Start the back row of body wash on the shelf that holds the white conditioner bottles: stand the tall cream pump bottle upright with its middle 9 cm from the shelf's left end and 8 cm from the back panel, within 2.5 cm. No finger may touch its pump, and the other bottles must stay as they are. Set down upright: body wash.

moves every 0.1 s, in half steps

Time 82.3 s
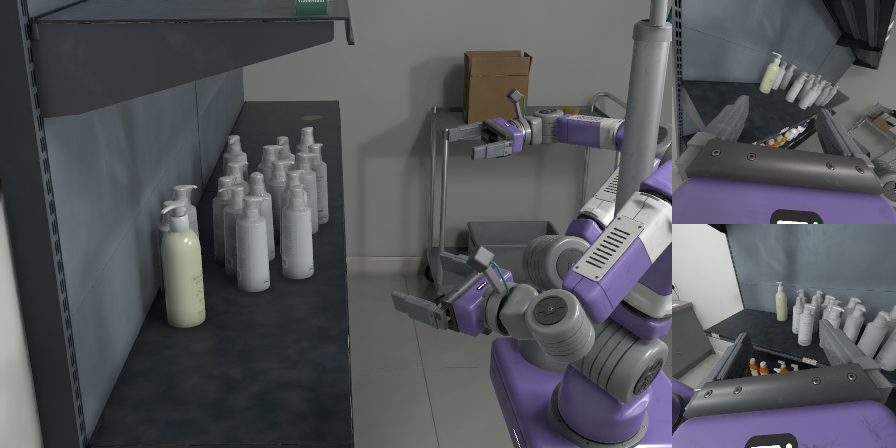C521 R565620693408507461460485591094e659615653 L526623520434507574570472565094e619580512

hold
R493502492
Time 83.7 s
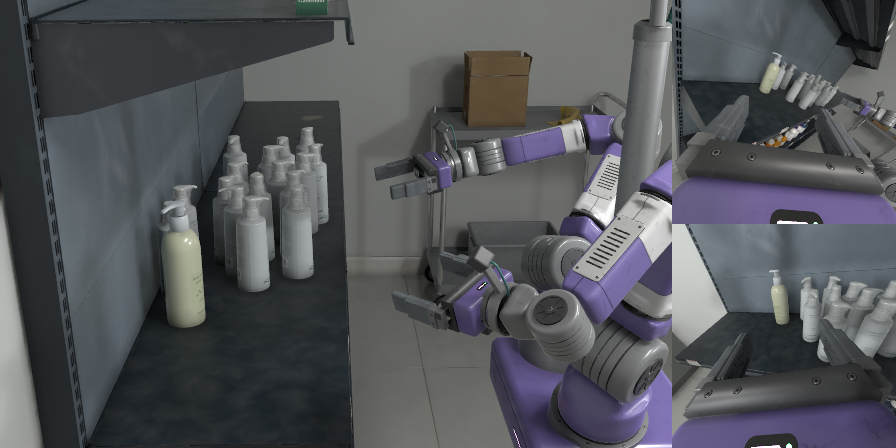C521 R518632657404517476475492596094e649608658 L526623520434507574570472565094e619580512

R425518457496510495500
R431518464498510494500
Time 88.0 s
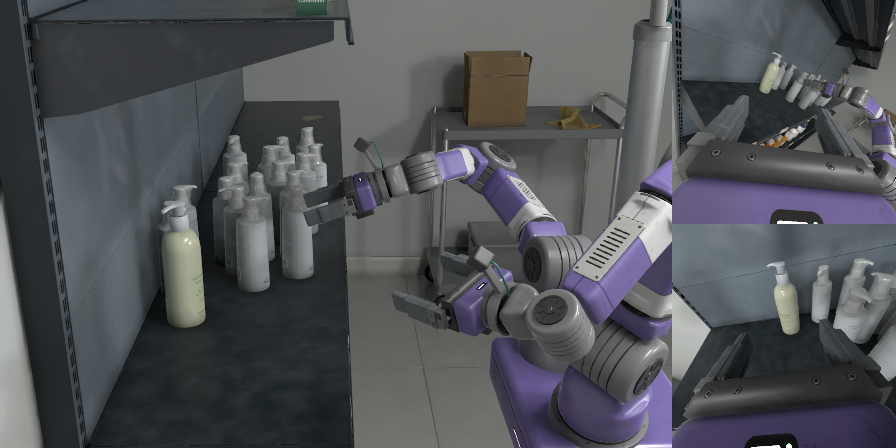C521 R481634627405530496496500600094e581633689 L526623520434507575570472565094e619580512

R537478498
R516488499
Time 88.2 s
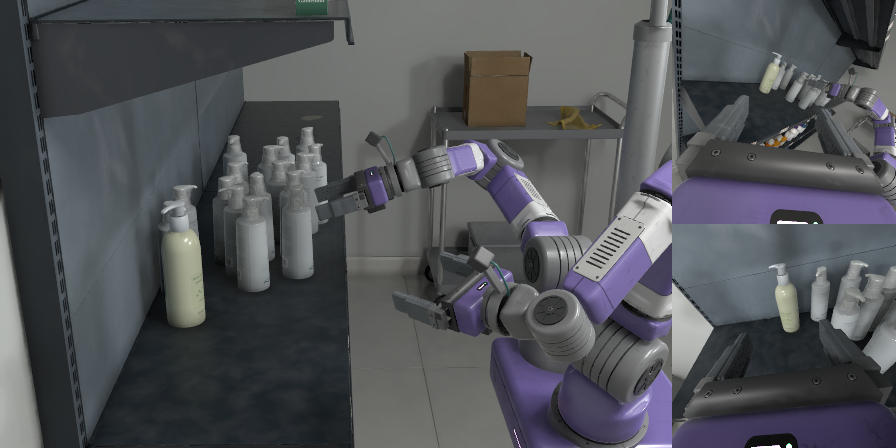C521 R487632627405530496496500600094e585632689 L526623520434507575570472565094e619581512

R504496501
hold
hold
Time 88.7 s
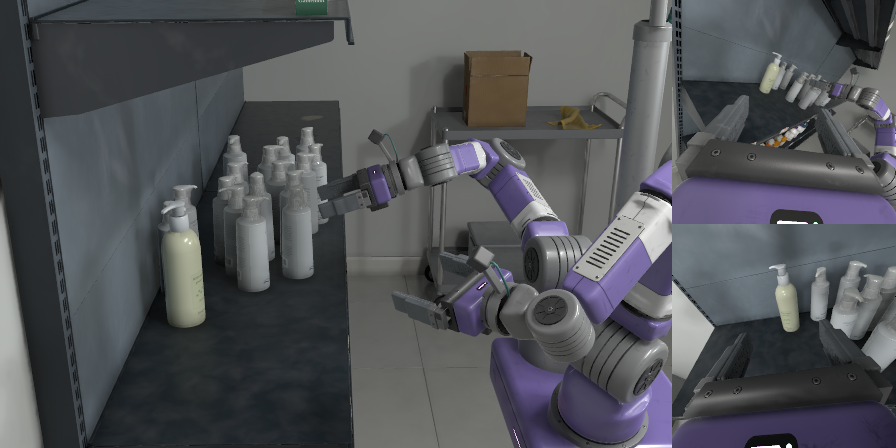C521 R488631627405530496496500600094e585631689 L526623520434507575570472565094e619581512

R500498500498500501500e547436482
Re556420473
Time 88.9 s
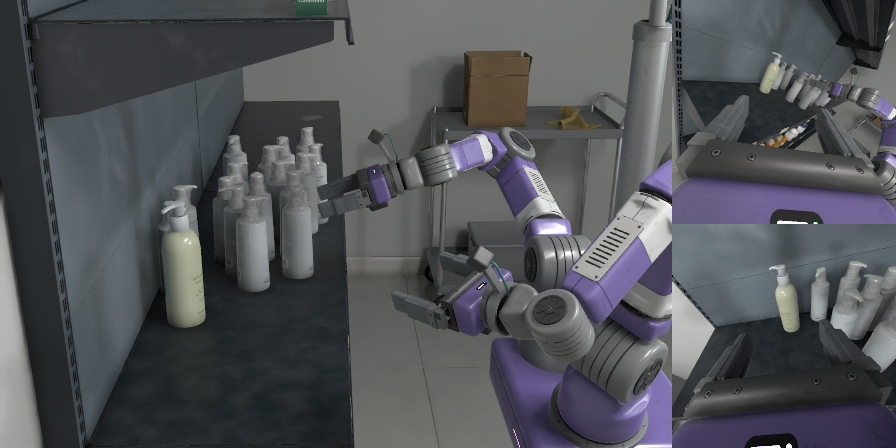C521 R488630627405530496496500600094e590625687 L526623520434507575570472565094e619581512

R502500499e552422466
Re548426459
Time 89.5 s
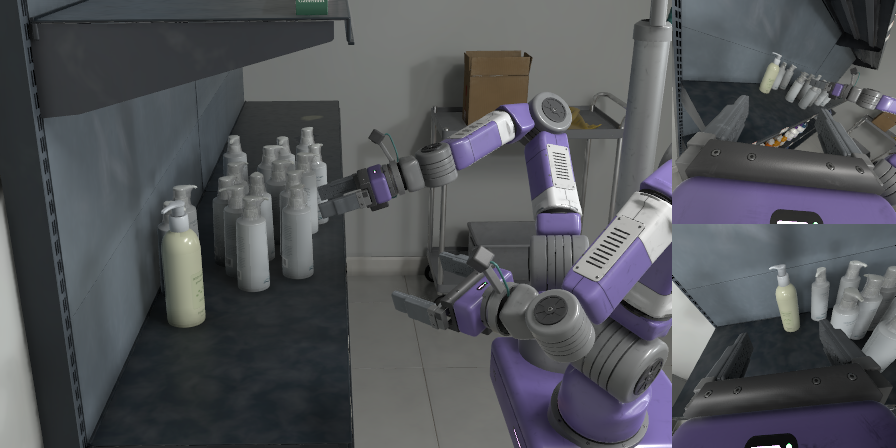C521 R488631627405530496496501600094e604603674 L526623520434507575570472565094e619580512

Re524454450
Re520460453
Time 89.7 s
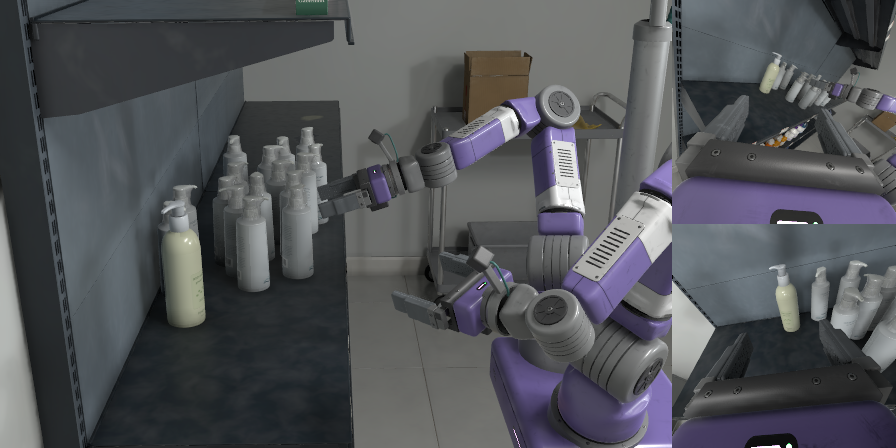C521 R488630627405530496496501600094e606598668 L526623520434507575570472565094e619580512

Re515466457
hold
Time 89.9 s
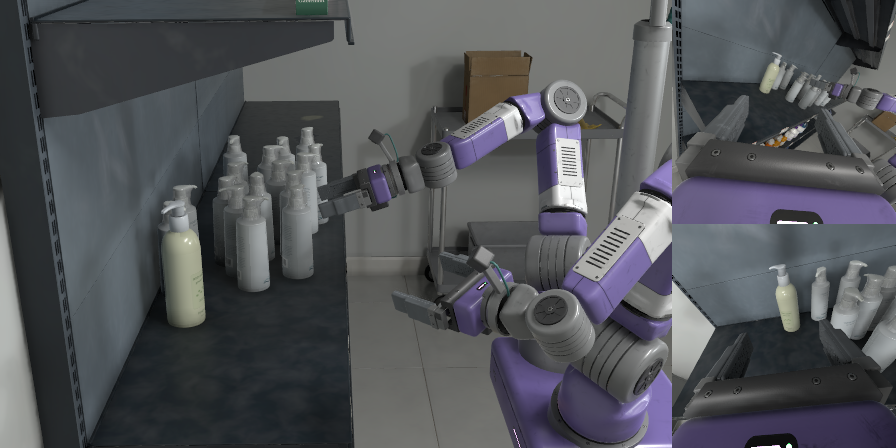C521 R488631627405530496496501600094e608594663 L526623520434507575570472565094e619580512

hold
hold
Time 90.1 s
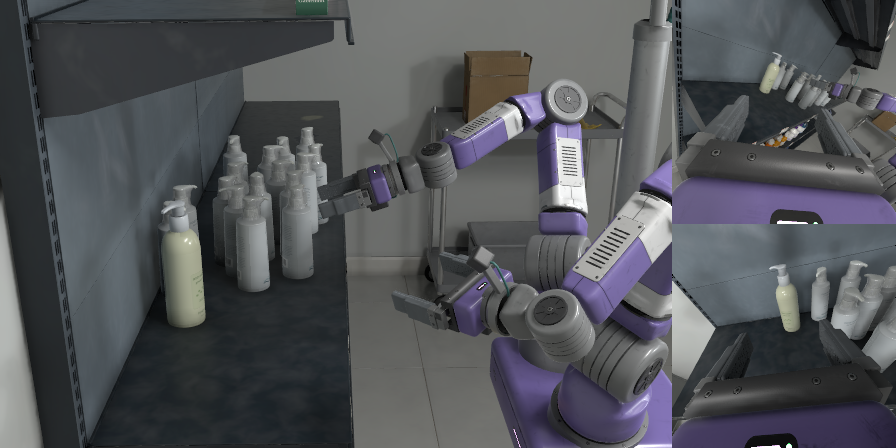C521 R488631627405530496496501600094e608593663 L526623520434507574570472565094e619580512

hold
R500500500
hold
R498500501502500499500
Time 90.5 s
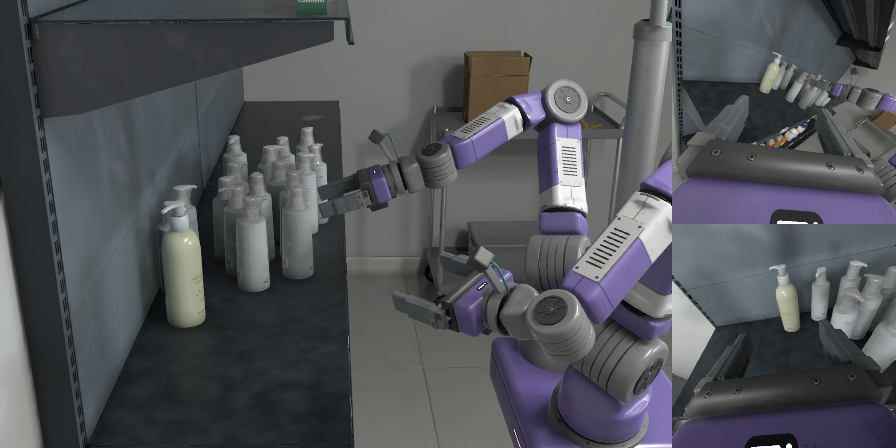C521 R488631627405530496496501600094e608593663 L526623520434507575570472565094e619580512

R498496501503500501500e503494489
R496488501505502503500e503490484
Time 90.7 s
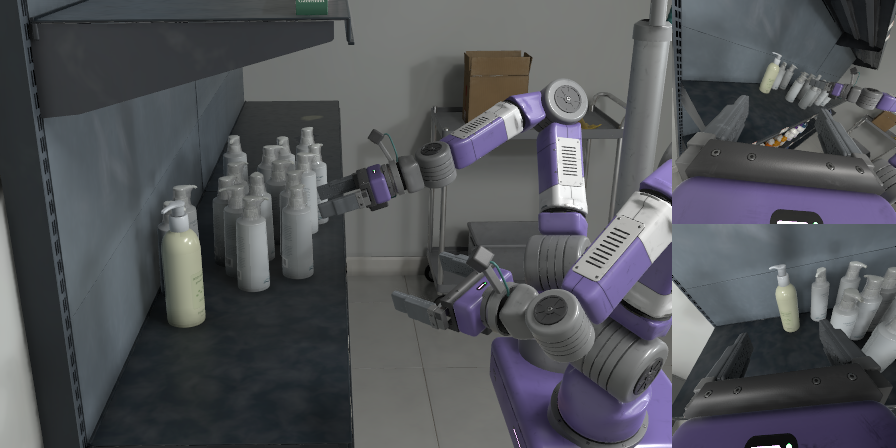C521 R488630627405530496496500600094e608593662 L526623520434507574570472565094e619580512

R492484503508502504500e500488481
R490480501509502503500e497484478
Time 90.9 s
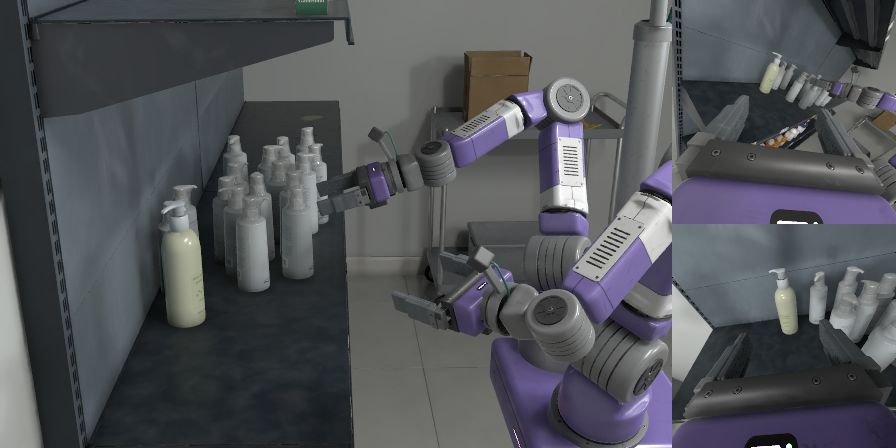C521 R487629627404529498497497600094e609591660 L526623520434507575570472565094e619581512

R487478500512504504500e495482472
R484476497516504505500e493478466
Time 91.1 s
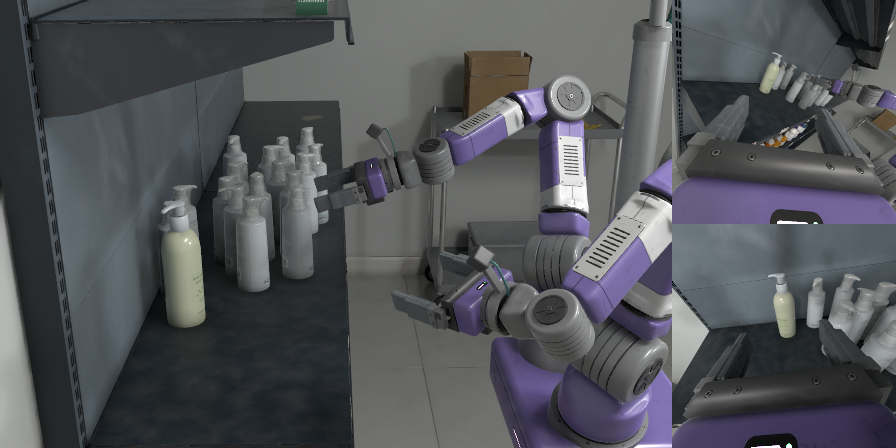C521 R486626627404528500498493600094e608589657 L526623520434507574570472565094e619580512

R479478494518502504500e487478462
R476482491518502504500e482478459
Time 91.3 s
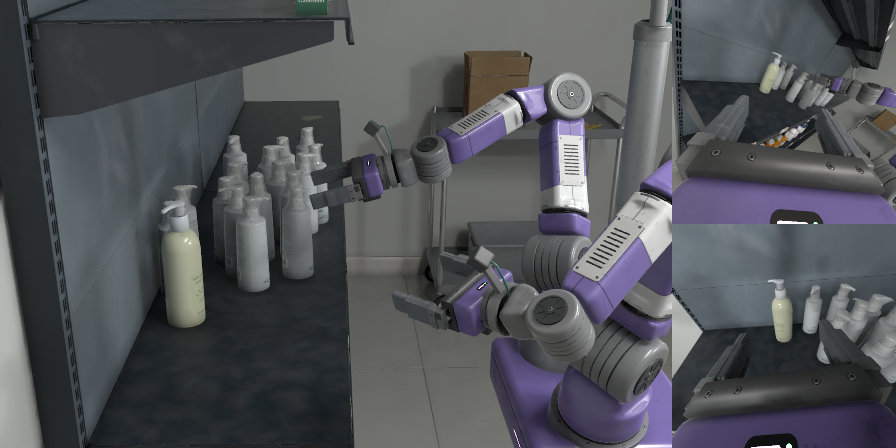C521 R484624627403526503499486599094e607587653 L526623520434507574570472565094e619581512

R472488486518500503500e475478458
R467494482517500501500e467480458
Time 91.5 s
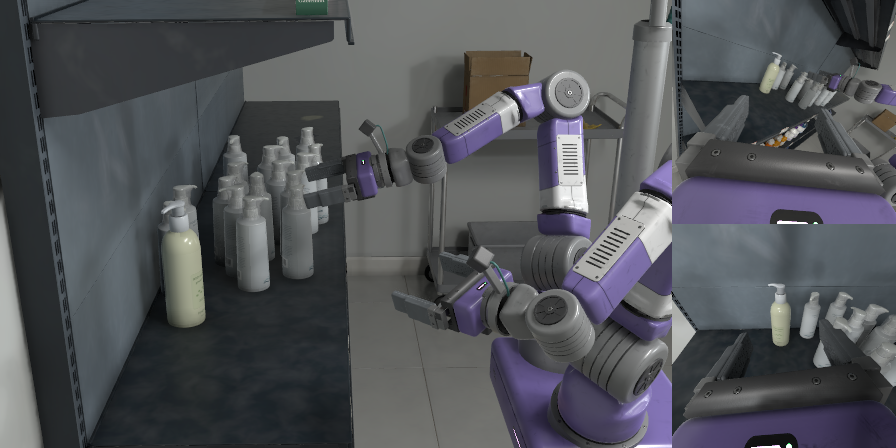C521 R481622625403525505500479598094e604585648 L526623520434507574570472565094e619581512

R461504477517498501500e458484461
R458516474516498499500e451490466
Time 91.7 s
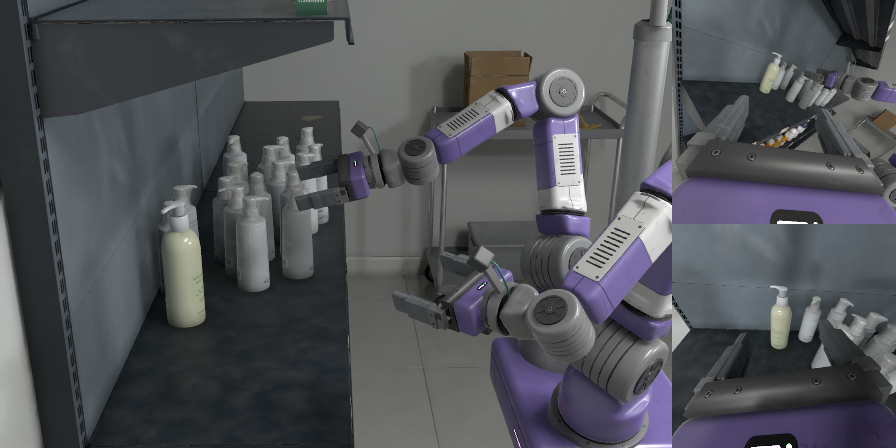C521 R477623623403524506499473596094e600583644 L526623520434507574570472565094e619580512

R453524473513496496500e446494470
R451534474509494495500e439500476
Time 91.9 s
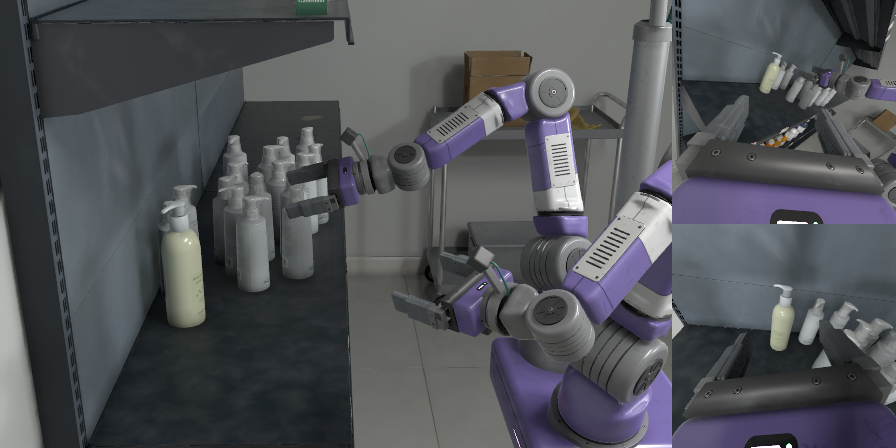C521 R473624621403525507498469595094e594582641 L526623520434507574570472565094e619581512

R452544476506494494500e434506486
R451552480502496493500e434512497
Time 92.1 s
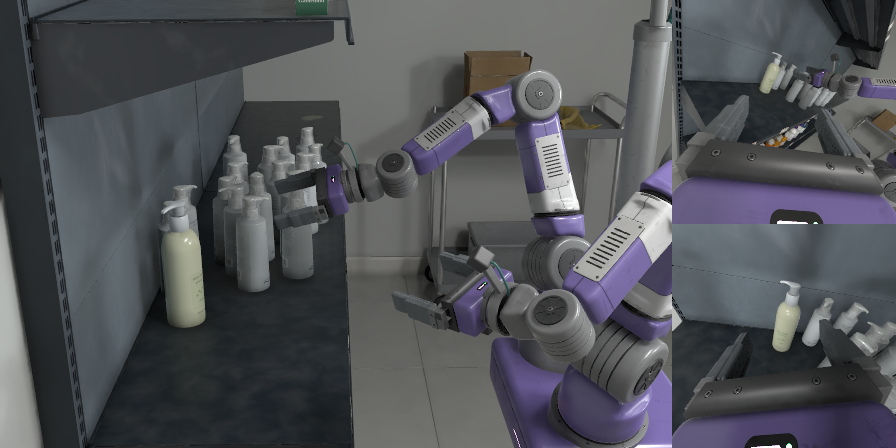C521 R467630617404527505495466594094e587583639 L526623520434507574570472565094e619580512

R451554480498494494500e434520503
R455556485494494494500e435526513
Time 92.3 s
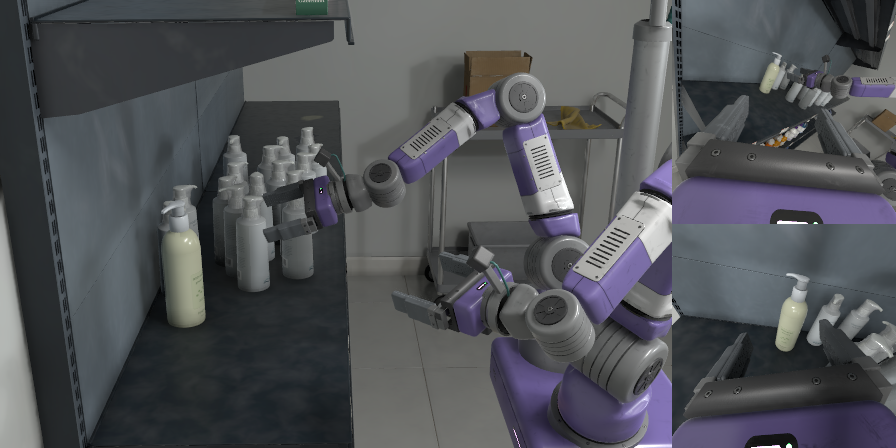C521 R461636615405530503492466594094e580585639 L526623520434507574570472565094e619580512

R457554491491496492500e440530524
R460550501487498494500e445534531
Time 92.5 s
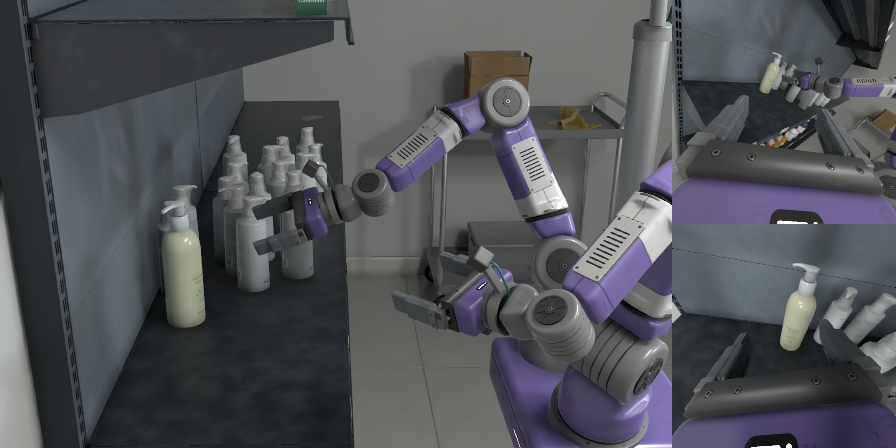C521 R457641614405532500490470595094e573588641 L526623520434507574570472565094e619580512

R464546506486498496500e453538537
R468538511485500499500e461540540
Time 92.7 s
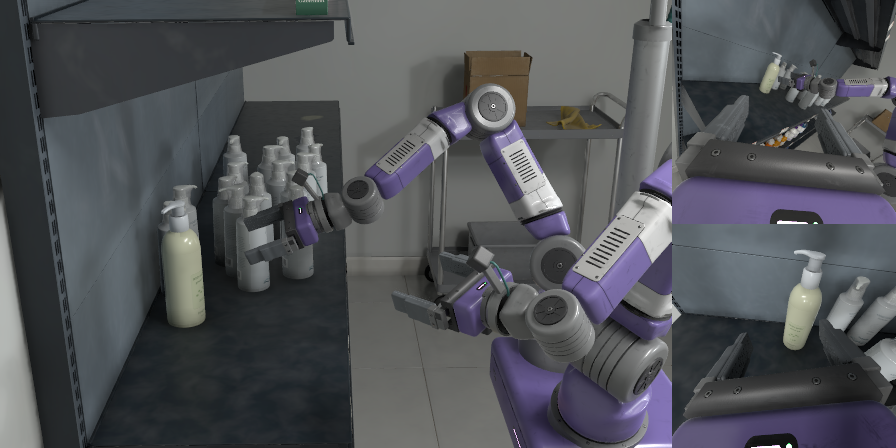C521 R454645615406534499489474596094e568592645 L526623520434507574570472565094e619580512

R470530518483502499500e468542542
R472522524481504500500e476540544
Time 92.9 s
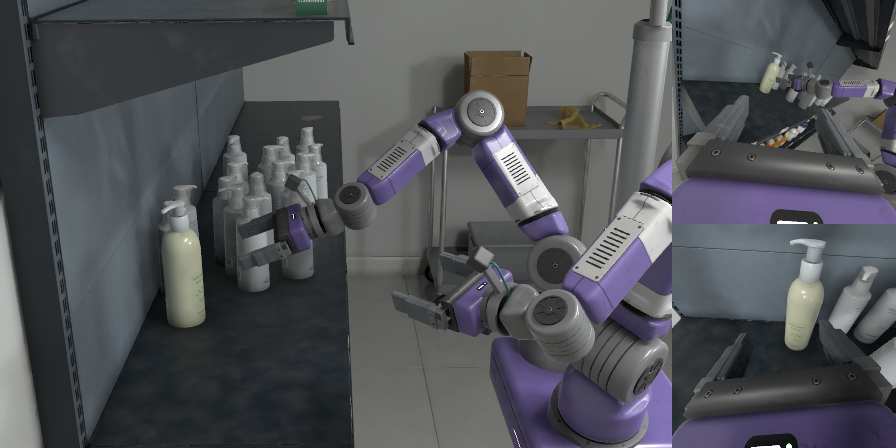C521 R449650617406534497490481598094e564596650 L526623520434507574570472565094e619580512

R477516527482504502500e482538542
R480512530482504504500e488536540
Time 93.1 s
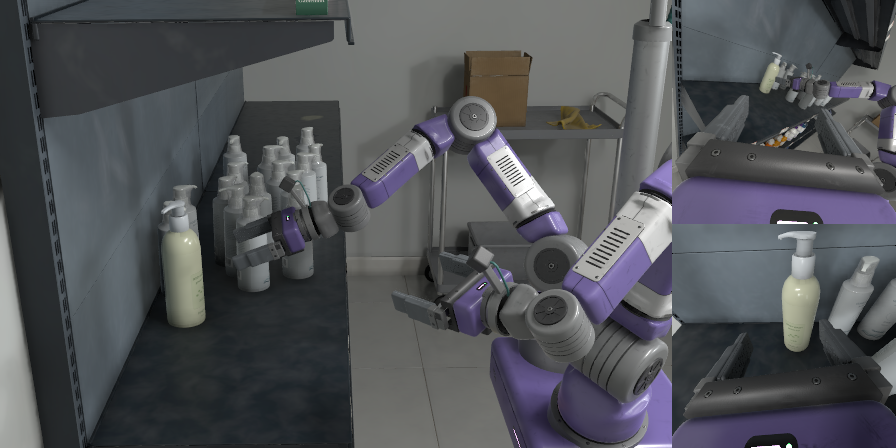C521 R447652619406534496491488599094e562601654 L526623520434507575570472565094e619580512

R483506531484504503500e493532536
R486504528486504502500e495528531
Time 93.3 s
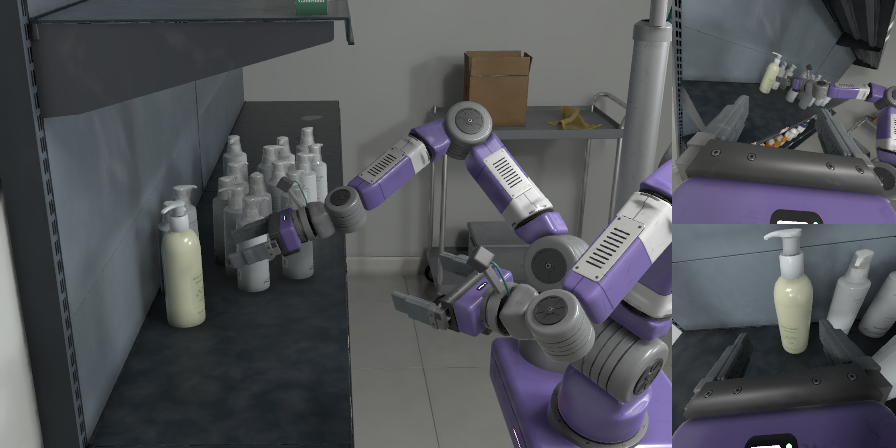C521 R445653623406532495493494600094e561604658 L526623520434507575570472565094e619580512

R489500525491504503500e498524526
R492500520492504503500e500518519
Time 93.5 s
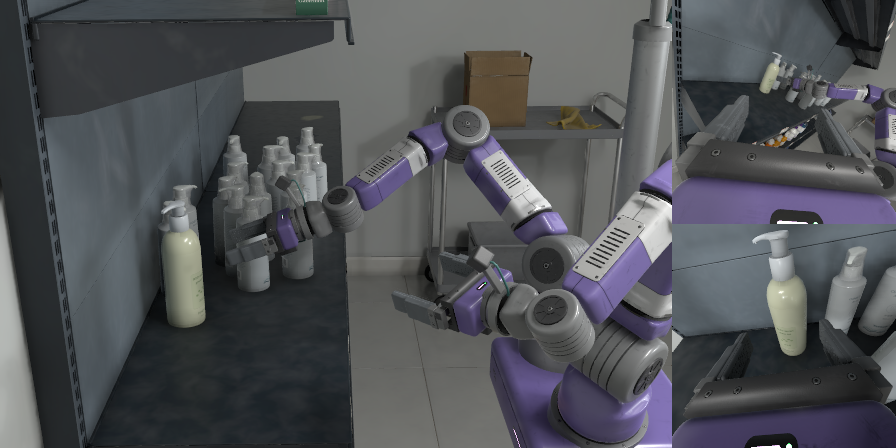C521 R444653625405531496495498600094e561607661 L526623520434507575570472565094e619580512

R496500514e500512513
R498500507498502501500
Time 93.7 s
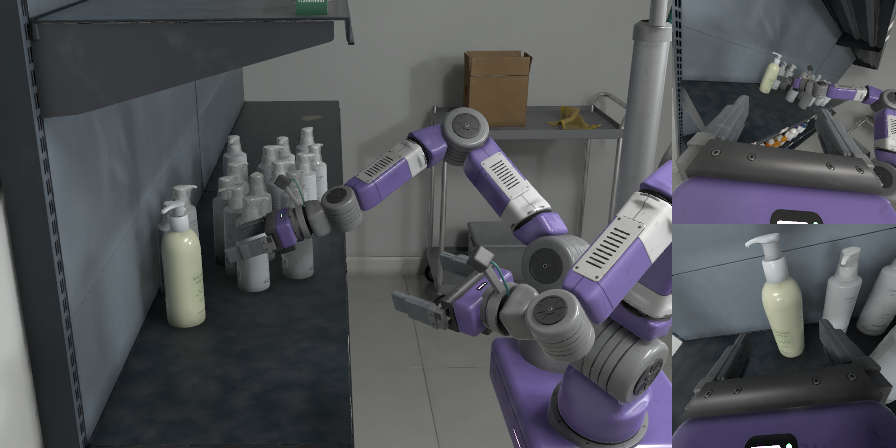C521 R443653627405531496495499600094e561608662 L526623520434507575570472565094e619581512

hold
hold
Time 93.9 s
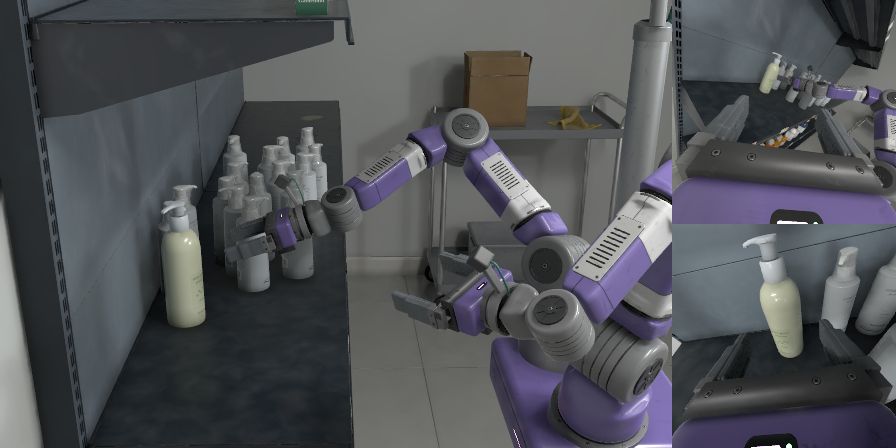C521 R443653628405531496496500600094e561608662 L526623520434507575570472565094e619580512

R485504499
R466510501
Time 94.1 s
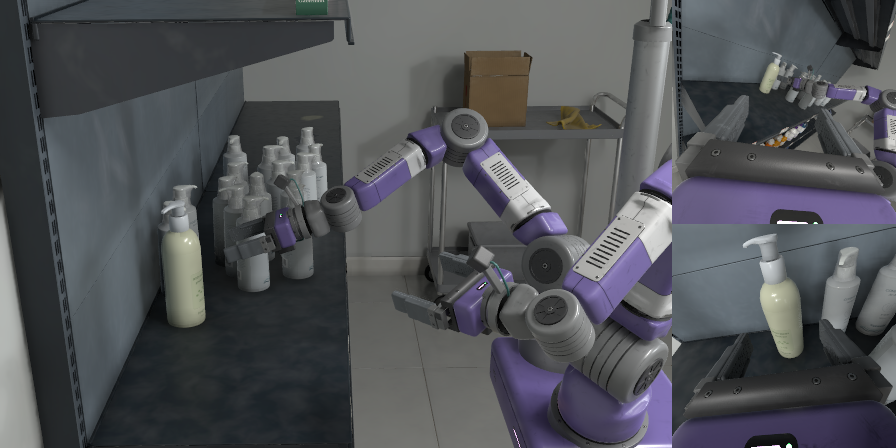C521 R442653627405530497496500600094e560609662 L526623520434507574570472565094e619580512

R446518501
R430522500
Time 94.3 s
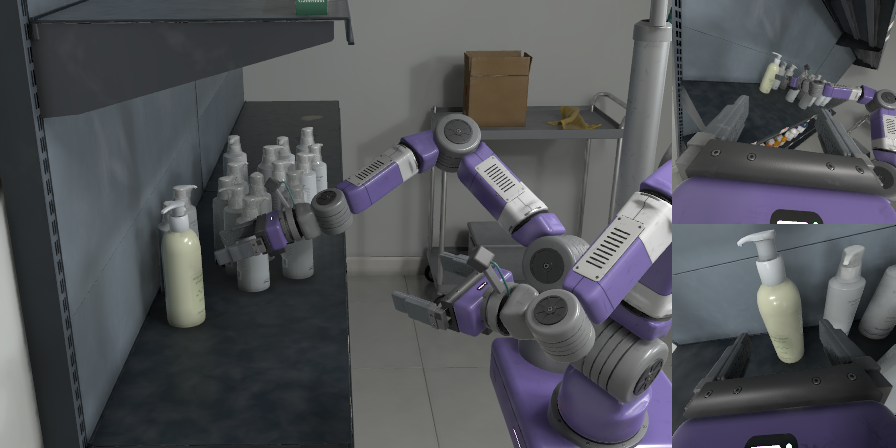C521 R436655628405531497496500600094e556612661 L526623520434507574570472565094e619580512

R423526498
R423526496
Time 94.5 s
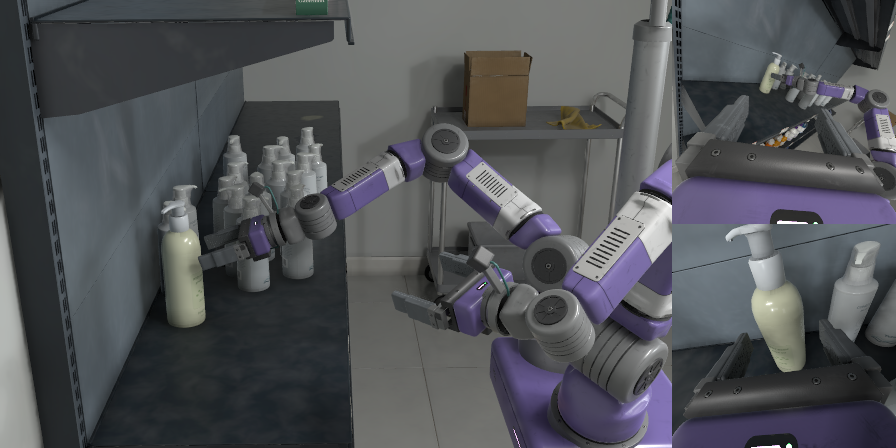C521 R428657628405531497496500600094e549617659 L526623520434507574570472565094e619581512

R432522497
R444518497500500500493
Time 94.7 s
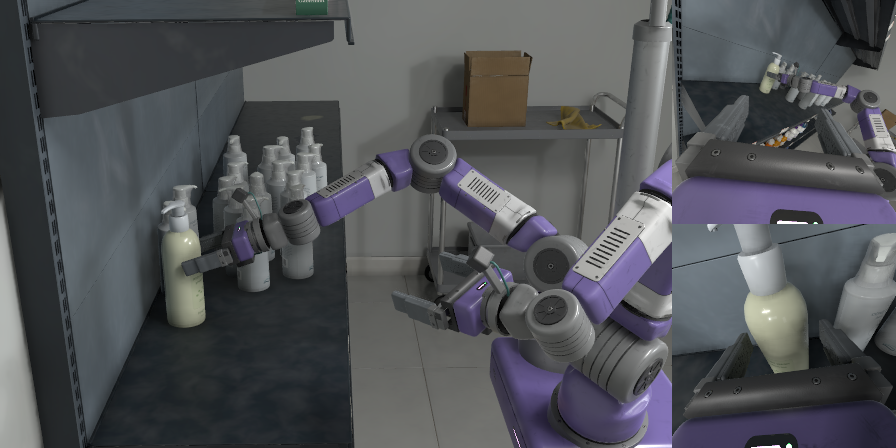C521 R421660627405531496496500600094e544621656 L526623520434507574570472565094e619581512

R458512499
R468508498
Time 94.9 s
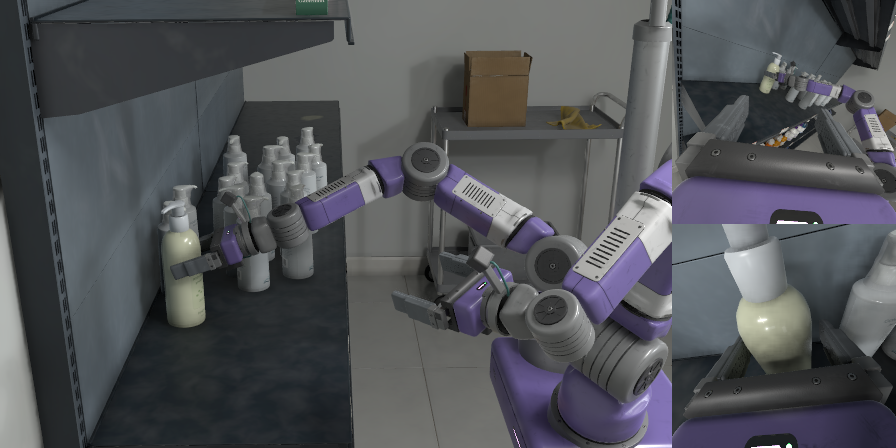C521 R416661627405531496496500600094e540624653 L526623520434507574570472565094e619581512

R483504499
R494504502500500500493
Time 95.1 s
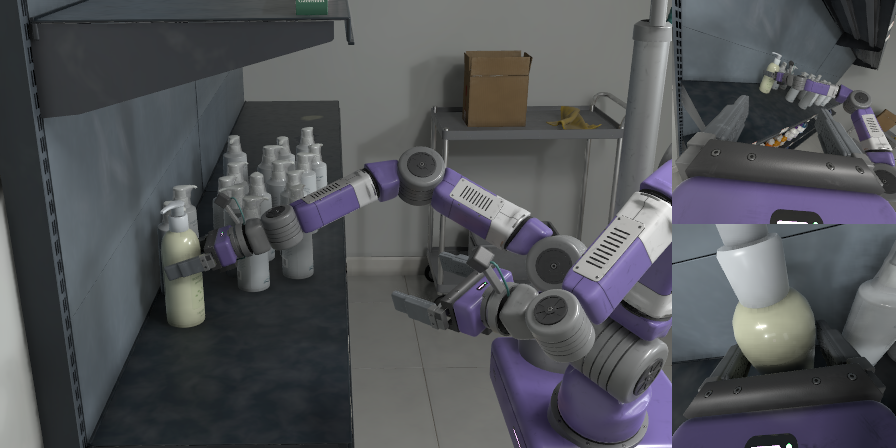C521 R414662627405531496496500600087e539625651 L526623520434507574570472565094e619581512

hold
R501500504500500500493
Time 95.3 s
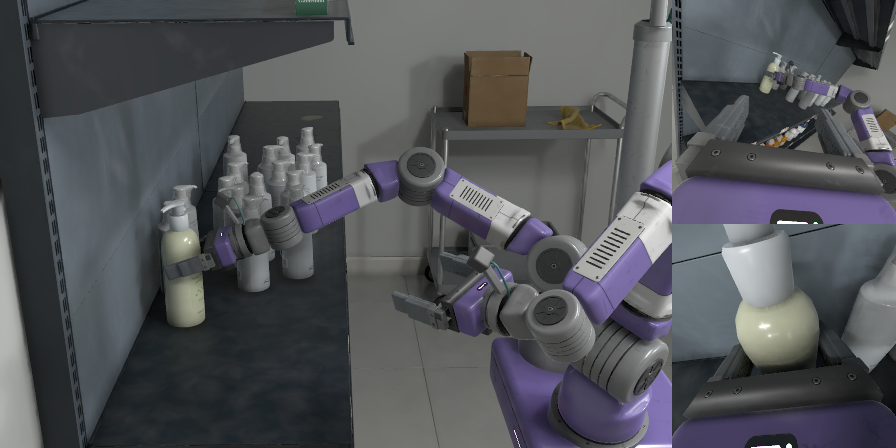C521 R414662626405531496496500600080e538626651 L526623520434507574570472565094e619580512

hold
hold
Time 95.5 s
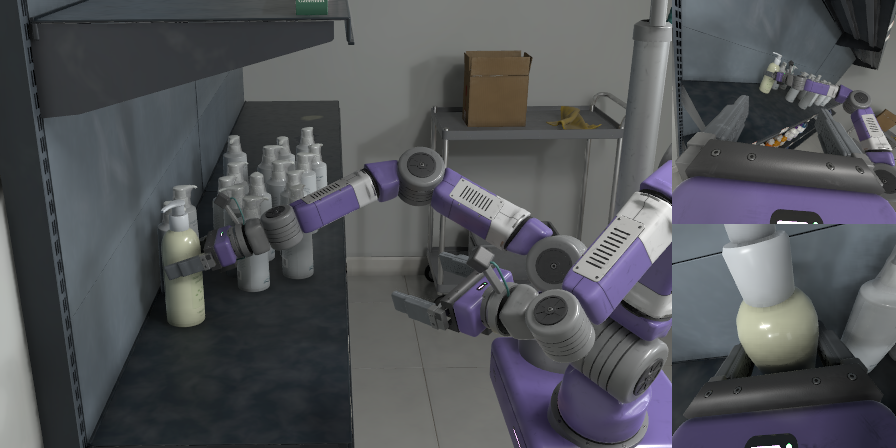C521 R414662626405531496495500600079e539625651 L526623520434507575570472565094e619580512

hold
R499488504500502500493
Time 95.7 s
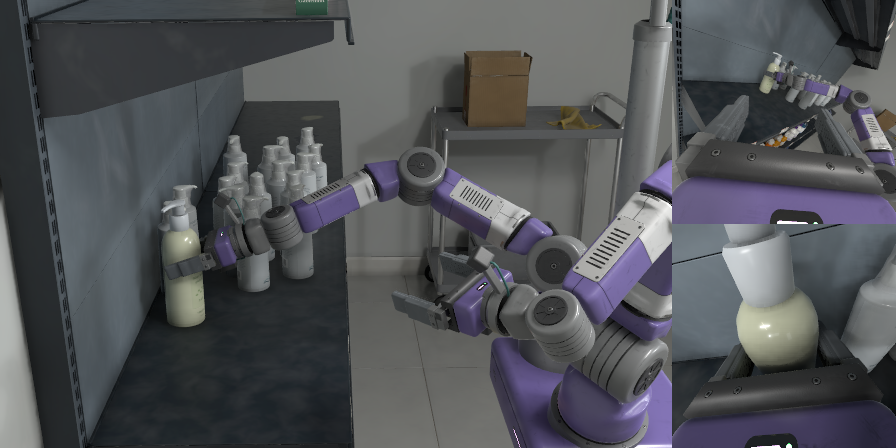C521 R414662626405531496495500600078e539625651 L526623520434507575570472565094e619581512

R499476504500502500504
R501464502
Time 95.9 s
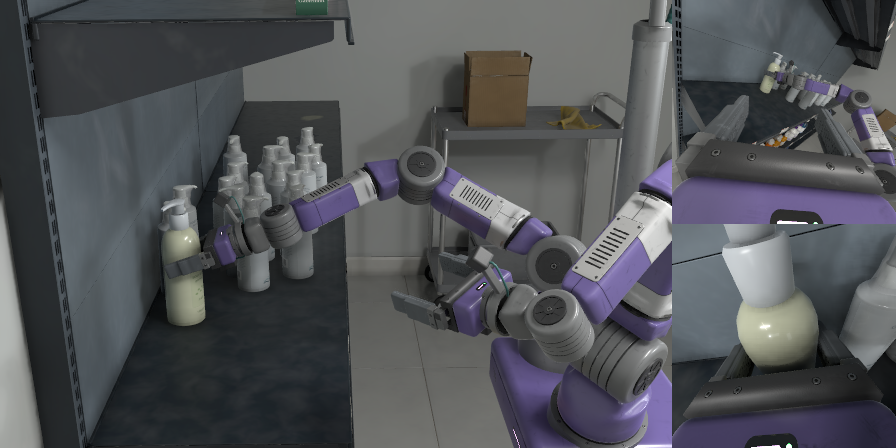C521 R413661627405531497497500600078e539624650 L526623520434507575570472565094e619581512

R503462495
R503472497
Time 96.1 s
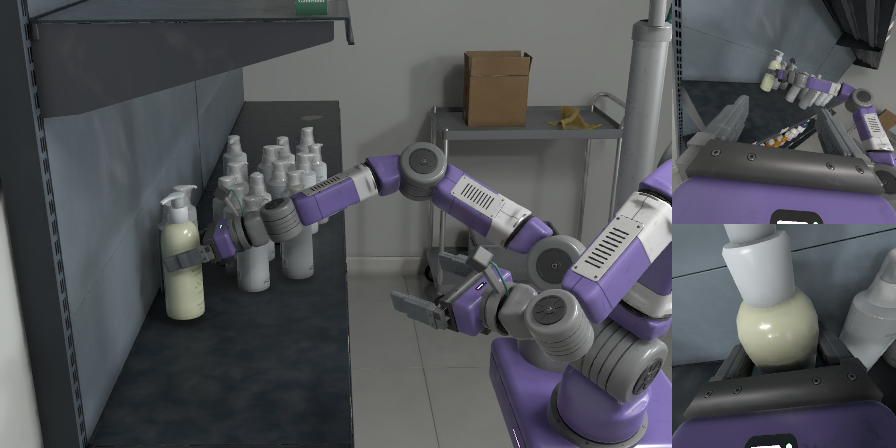C521 R413657627405531497496500600078e539622649 L526623520434507575570472565094e619581512

hold
hold
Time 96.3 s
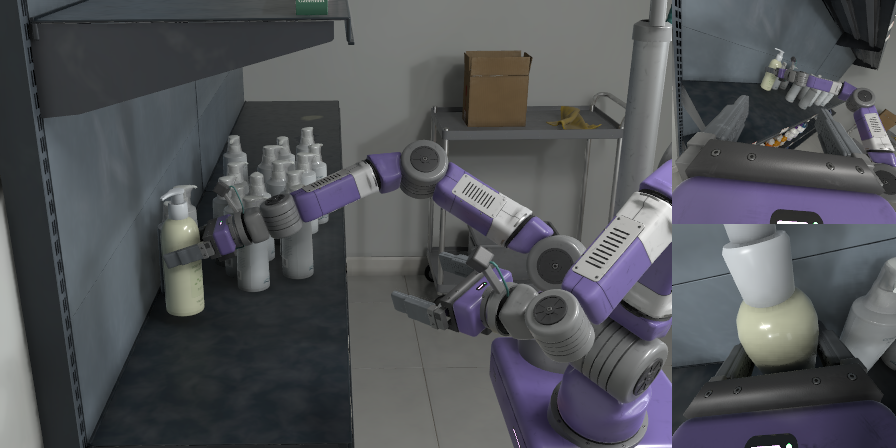C521 R413656627405531497496500600078e540621649 L526623520434507574570472565094e619581512

hold
hold
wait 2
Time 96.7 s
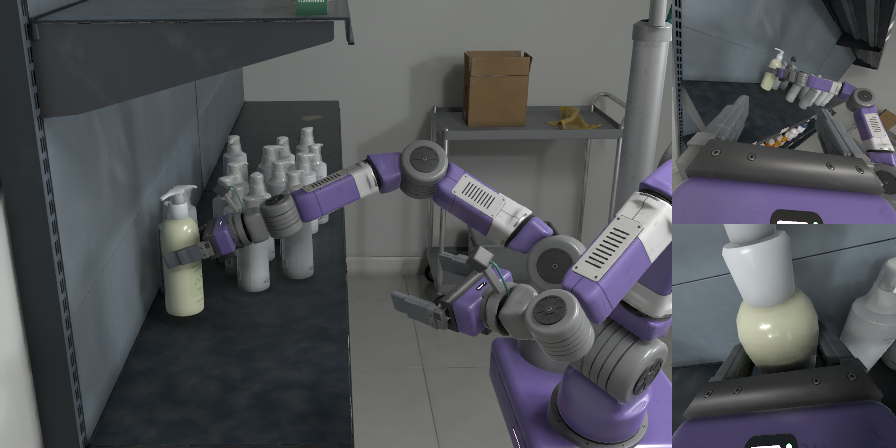C521 R413656627405531497496500600078e540621649 L526623520434507574570472565094e619581512

R501496483500498500500
R502496461500496500500
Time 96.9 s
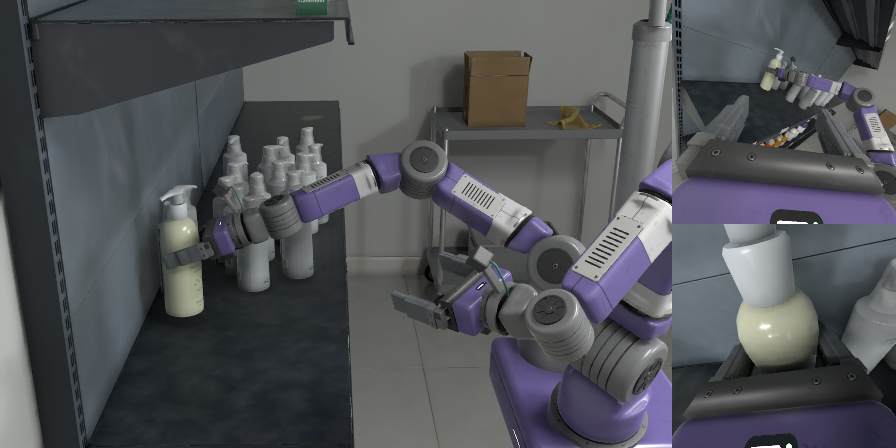C521 R413656625405531496495500600078e539621648 L526623520434507574570472565094e619581512

R501496434501494502500
R501496415501490502500
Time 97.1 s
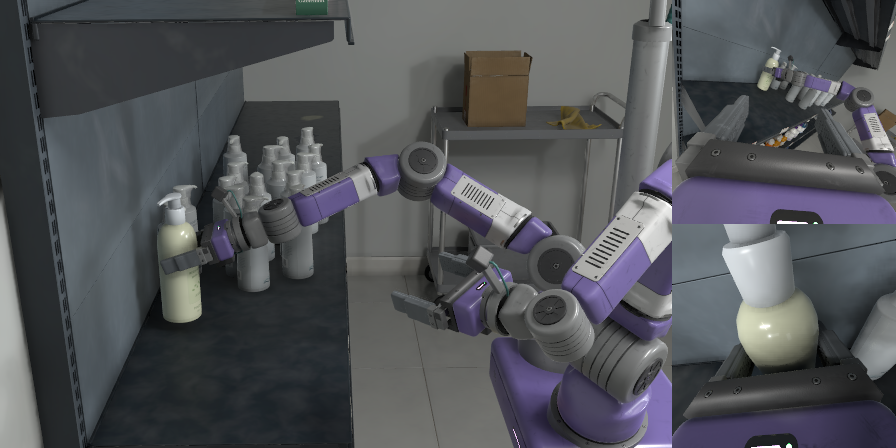C521 R413656617405531493493500600078e538621647 L526623520434507574570472565094e619581512

R500496399498486501500
R500494392498486501500
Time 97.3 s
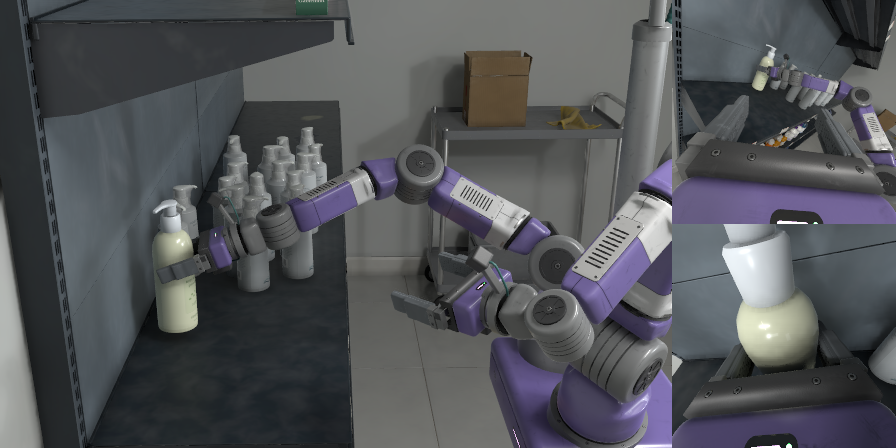C521 R413656606406531488488500599078e537622643 L526623520434507574570472565094e619581512

R501496388500484500500
R502494390500482500500
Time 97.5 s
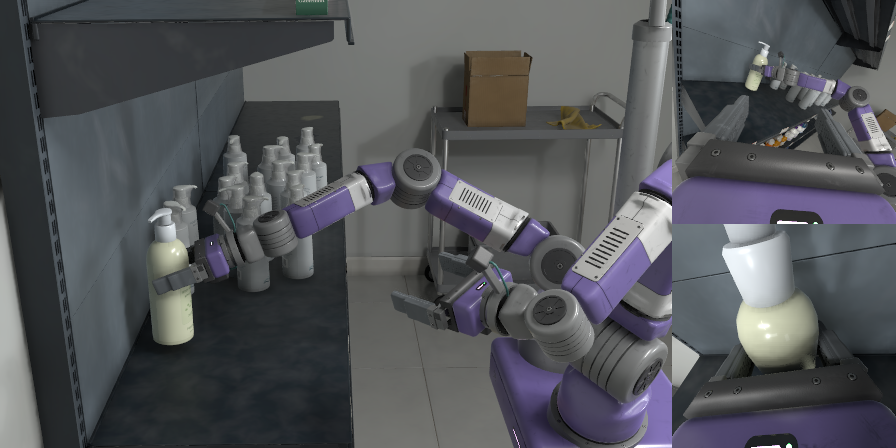C521 R413656597406531484483500599078e534623638 L526623520434507574570472565094e619581512

R502496390500482500500
R502496390500482500500
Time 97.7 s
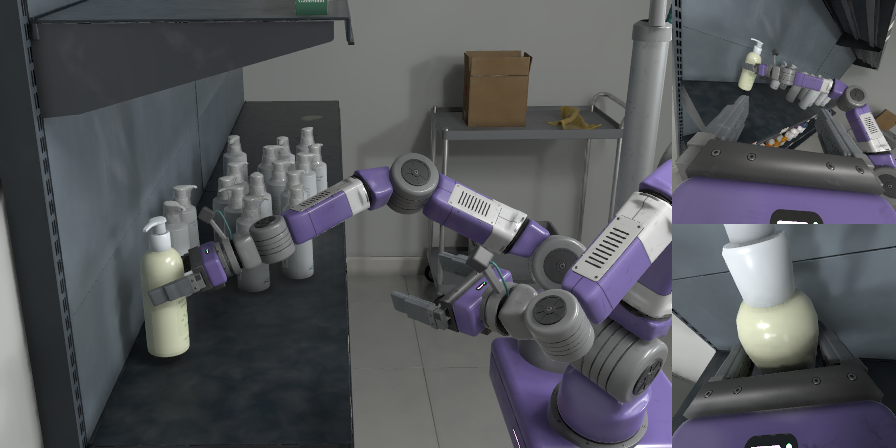C521 R413656582408531476475500597078e532623633 L526623520434507574570472565094e619581512

R501496388500482500500
R502496390501484502500
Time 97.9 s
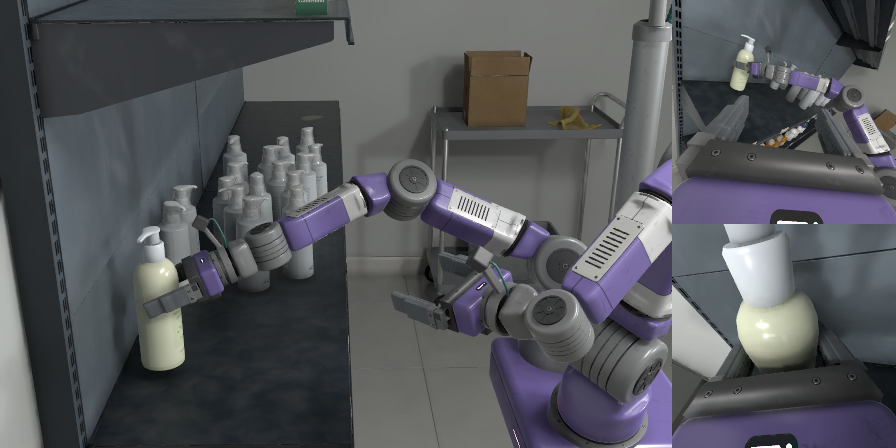C521 R413656570410531470469500595078e530624626 L526623520434507574570472565094e619581512

R502498390501486502500
R503500394500488500500
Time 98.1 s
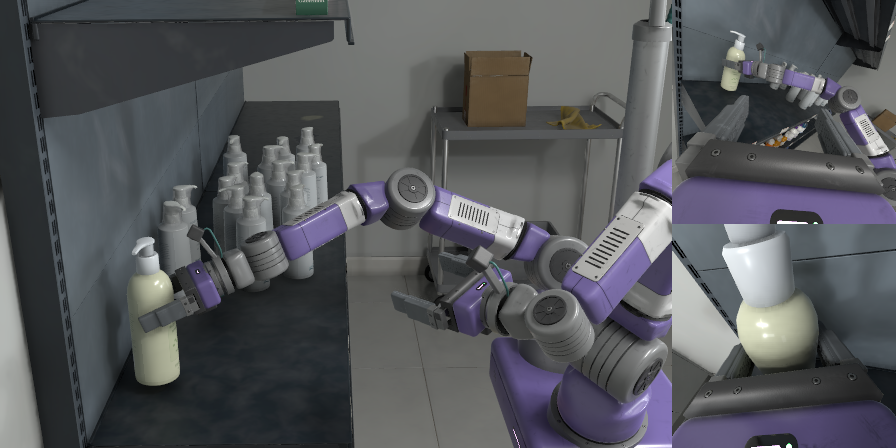C521 R413657559411531466464500593078e529626619 L526623520434507574570472565094e619581512

R502502403
R502506417
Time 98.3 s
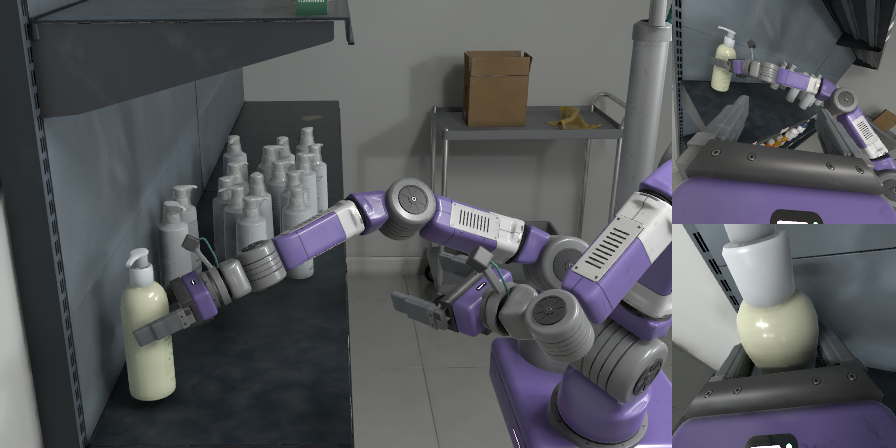C521 R413658548412531464462500593078e528628610 L526623520434507574570472565094e619580512

R500512443
R500514468
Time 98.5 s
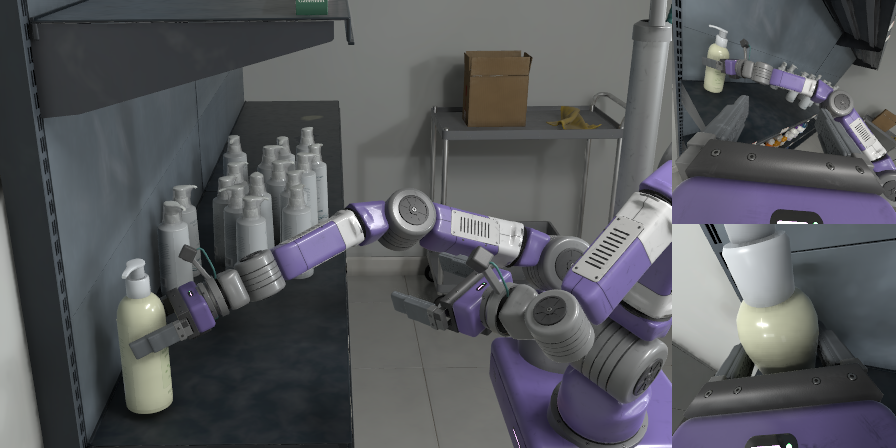C521 R413659544412531464462500593078e527631605 L526623520434507574570472565094e619581512

R501514489
R502512499
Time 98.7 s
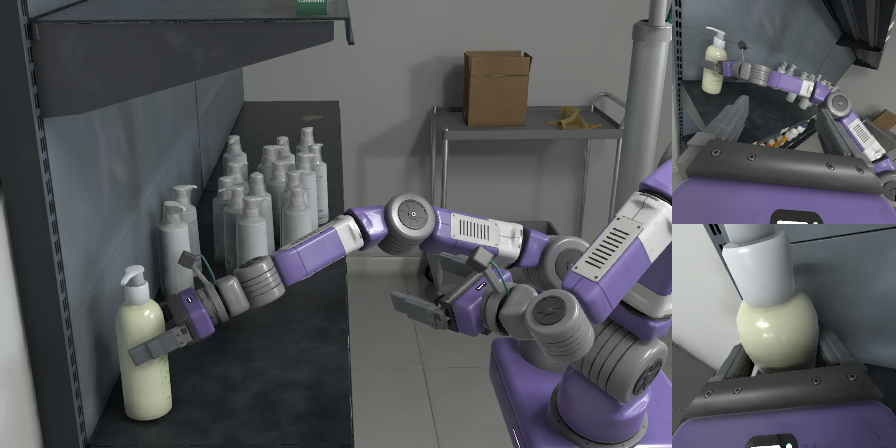C521 R412661542412531464462500593078e527633603 L526623520434507574570472565094e619581512

R503506501500498500500
R503500501
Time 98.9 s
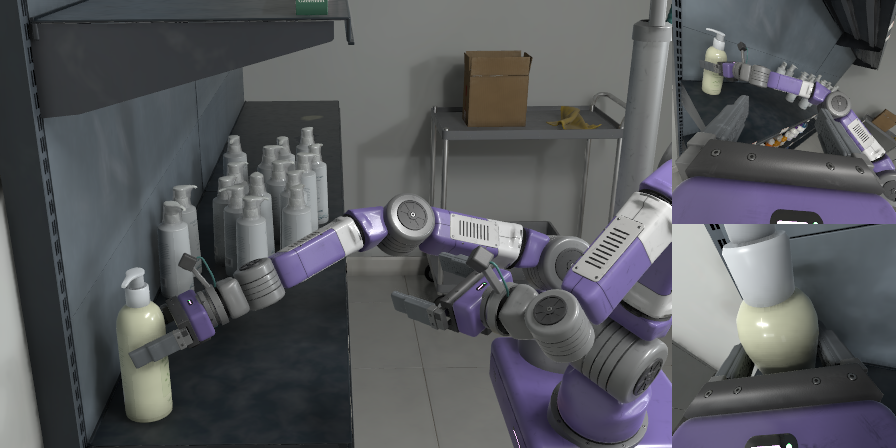C521 R413662542412531464462500592078e527633603 L526623520434507574570472565094e619581512

hold
hold
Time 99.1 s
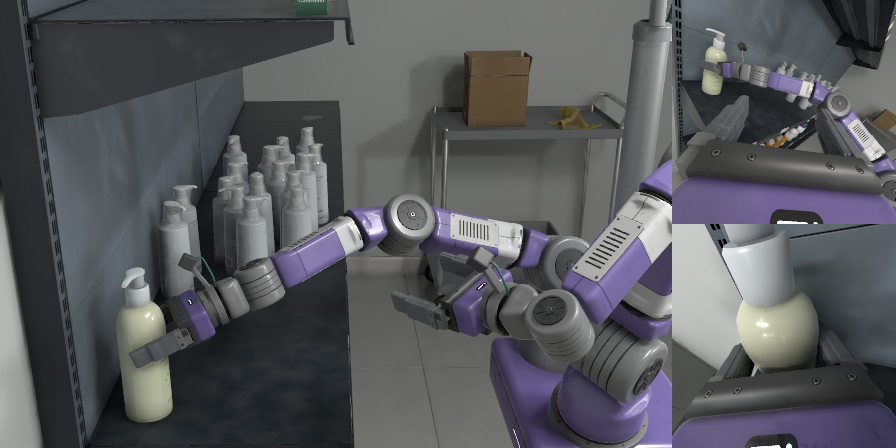C521 R413662542412531464462500592078e527633604 L526623520434507575570472565094e619580512

R501502502500500500516
hold
